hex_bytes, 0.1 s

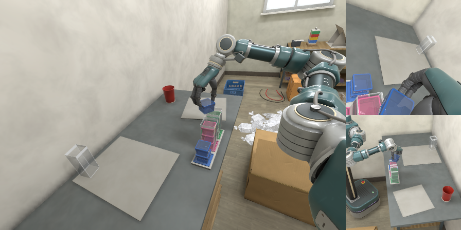R 94 340 579, 2 100 -4, -92 0 -39, 49, tips 14 14 124, 24 77 125, 6 78 125, -10 43 56, -22 42 51. Base. Camera 577, -7 56 83, 99 13 0

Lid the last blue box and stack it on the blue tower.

8918D683380D7FE691A53800800800800800800800800800800800800800800800800800800
